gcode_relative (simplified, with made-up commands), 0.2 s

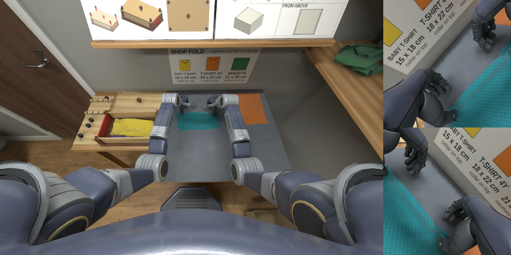R 613 -121 39, 0 0 -100, 96 27 0, 42, tips 14 18 124, 21 75 125, 4 75 125, -13 76 122, -28 78 109. L 622 48 39, 1 0 -100, -96 28 -1, 42, tips 15 -19 124, 21 -75 125, 4 -75 125, -12 -76 122, -28 -78 109. Base. Head 0 60. Camera 101 0 724, 50 0 -87, 0 -100 0

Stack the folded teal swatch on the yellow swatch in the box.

T1 G91 G1 X-1.6 Y0.7 Z-4.9 A0.0 B0.0 C0.0 S42.2
T2 G91 G1 X1.7 Y-1.8 Z-5.2 A-0.5 B-0.3 C0.0 S42.0
